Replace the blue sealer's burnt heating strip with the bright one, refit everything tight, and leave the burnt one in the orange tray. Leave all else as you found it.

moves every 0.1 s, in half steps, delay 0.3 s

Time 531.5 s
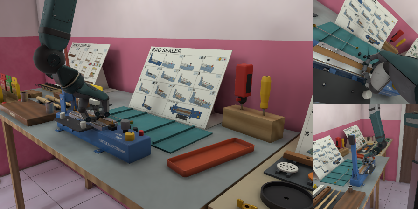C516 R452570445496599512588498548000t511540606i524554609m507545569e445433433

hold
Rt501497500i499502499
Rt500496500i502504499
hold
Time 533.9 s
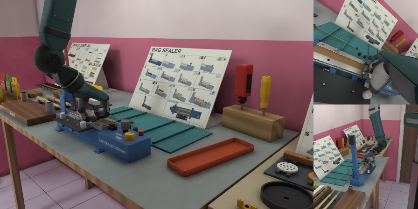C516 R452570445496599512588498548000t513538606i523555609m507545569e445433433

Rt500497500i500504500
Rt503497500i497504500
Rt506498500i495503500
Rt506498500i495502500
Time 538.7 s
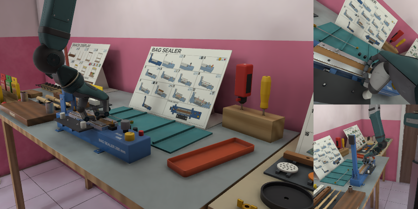C516 R452570445496599512588498548000t515538606i522555609m507544570e445432433

Rt494498499i503502499
Rt499497500i501503500
Rt505497500i497504500
Rt509497500i493504500
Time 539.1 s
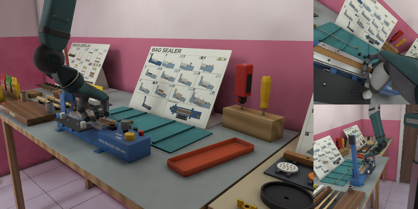C516 R452570445496599512588498548000t510539605i526555608m507544570e445433433

Rt509497500i492503500
Rt506500499i495499499
Rt503504499i499494499
Rt501508498i501490498
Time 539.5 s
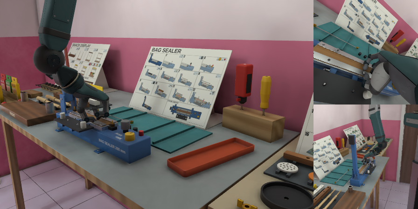C516 R452571445496599512588498548001t513535605i524559608m507544570e445433433

Rt499508498i501491497
hold
Rt498507497i501493496
Ri502492496
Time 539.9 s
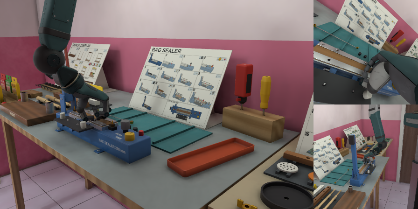C516 R452570445496599512588498548000t519537604i519556607m507544570e445433433

Rt498508497
Rt498508497
Rt498509497i502491496
hold
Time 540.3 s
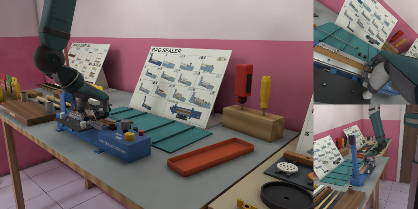C516 R452570445496599512588498548000t517537605i519556608m507544570e445432433

Rt499509497
Rt497502500i501497499
Rt496500500i502500499
Rt495498499i503502499
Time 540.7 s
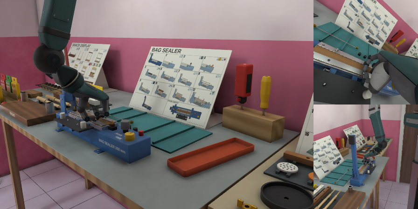C516 R452570445496599512588498548000t513538606i524555609m507544570e445432433

Rt497497500
Rt502496500i498504500
Rt508496500i494504500
Rt510497500i491504500
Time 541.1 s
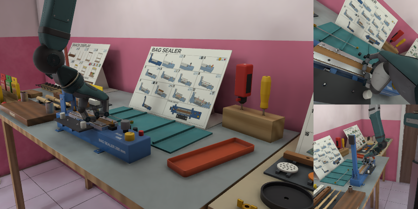C516 R452571445496599512588498548000t508538605i527556608m507544570e445433433

Ri493501500
Rt504502499i497496499
Rt501507498i500491498
Rt501509497i502490497
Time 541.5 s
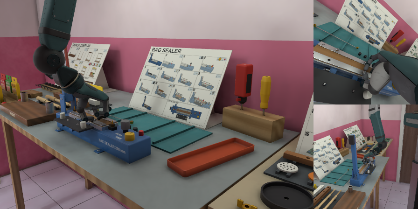C516 R452571445496599512588498548002t517534605i519560608m507544570e445433433

Rt499507498
hold
Rt498507497i501492496
Rt498508497i501492496
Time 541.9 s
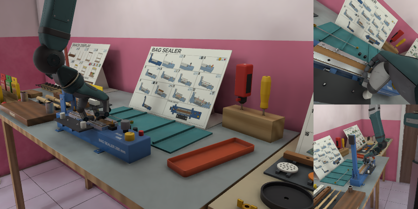C516 R452570445496599512588498548000t519537605i519556608m507544570e445433433

hold
Rt499508497i502492496
Rt499509497i502491496
hold
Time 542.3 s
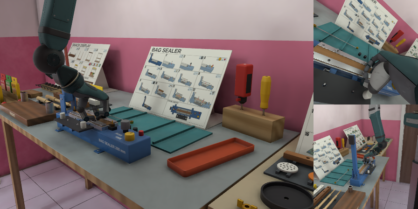C516 R452570445496599512588498548000t516537605i520556608m507544570e445432433

Ri499491496
Rt497500500i501499499
Rt496497500i502502499
Ri502503499
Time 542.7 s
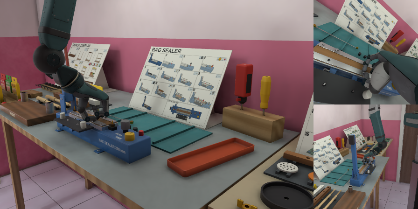C516 R452570445496599512588498548000t511540605i525554608m507544570e445432433

Rt500496500i500505500
Rt506496500i496505500
Rt510497500i492504500
Rt509498500i492502500
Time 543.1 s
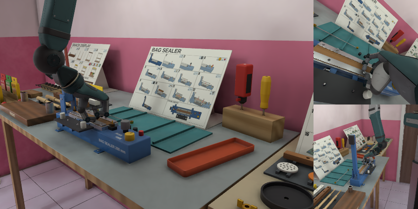C516 R452571445496599512588498548000t508537605i527556607m507544570e445433433

Rt505501500i495498500
Rt502505498i499493498
Rt500509497i501490497
Rt499508498i502491497
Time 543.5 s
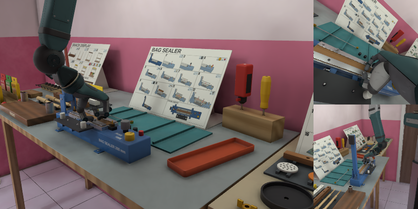C516 R452571445496599512588498548002t518534605i519560608m507544570e445433433

hold
hold
Rt500507497
Rt500507497
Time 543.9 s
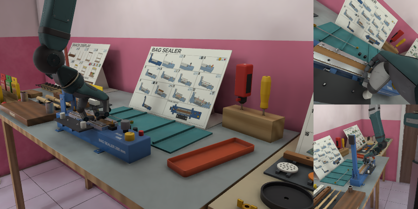C516 R452570445496599512588498548000t518537605i519556608m507544570e445433433

Rt499507497i501492496
hold
hold
Rt500508497
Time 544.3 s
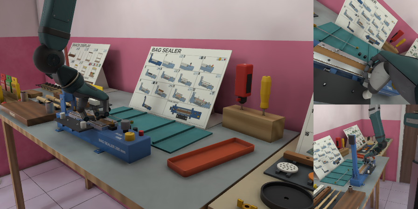C516 R452570445496599512588498548000t516537605i520556608m507544570e445432433

Rt498500500i501499499
Rt498498500i503502499
Rt497497499i503503499
Rt499497500i501504500
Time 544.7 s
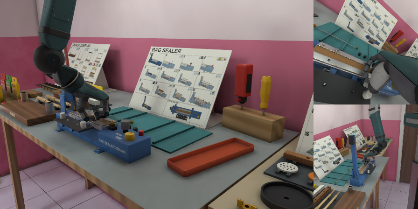C516 R452570445496599512588498548000t515538605i521556609m507544570e445432433

Rt502498500i498503500
Rt505498500i496502500
Rt506499500i495501500
Rt504501500i497499500
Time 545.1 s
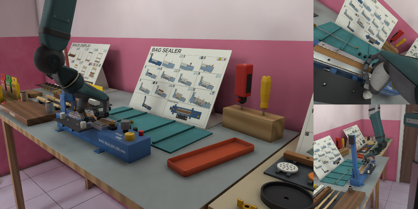C516 R452571445496599512588498548002t513535605i523560608m507544570e445433433

Rt502504499i499494499
Rt500508498i501490498
Rt500509497i501490497
Rt499507498
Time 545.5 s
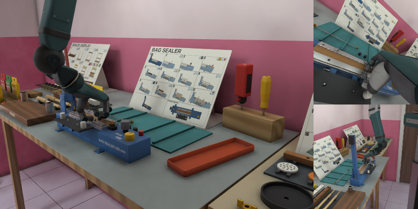C516 R452571445496599512588498548001t519535605i518559608m507544570e445433433

Rt499507497
hold
hold
Ri502492496
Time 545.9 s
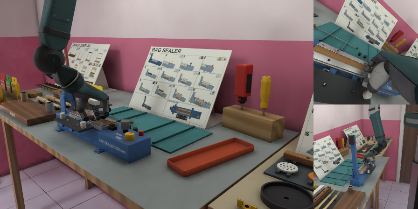C516 R452570445496599512588498548000t518537605i518556608m507544570e445433433

hold
Rt499507497
hold
hold
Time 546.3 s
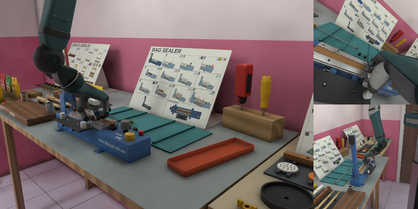C516 R452570445496599512588498548000t518537605i519556608m507544570e445432433

Rt500498500i500502499
Rt500497499i501504499
Ri500504499
hold
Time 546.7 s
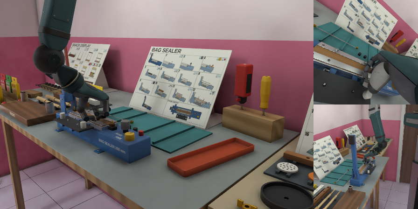C516 R452570445496599512588498548000t517537605i520556608m507544570e445432433

Rt501498500i498501500
Rt502499500
hold
Rt501503500i500497500
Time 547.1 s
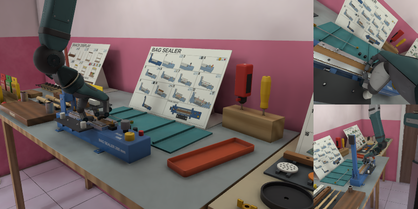C516 R452571445496599512588498548002t517535604i520560607m507544570e445433433

Rt501506499i501492498
Rt500509498i501490497
Rt499507498i501492497
hold
hold
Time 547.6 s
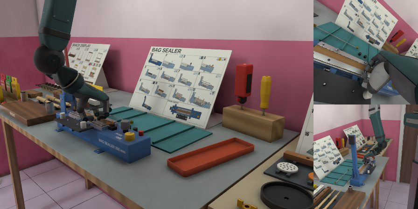C516 R452571445496599512588498548000t519536604i519557607m507544570e445433433

hold
hold
hold
hold
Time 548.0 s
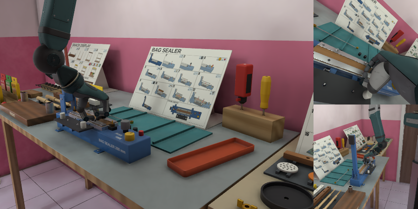C516 R452570445496599512588498548000t518537605i519556608m507544570e445432433

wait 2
Rt501505497i501494497
Rt500501499i500499499
Rt501497500i500504500
hold
Rt500497500
hold
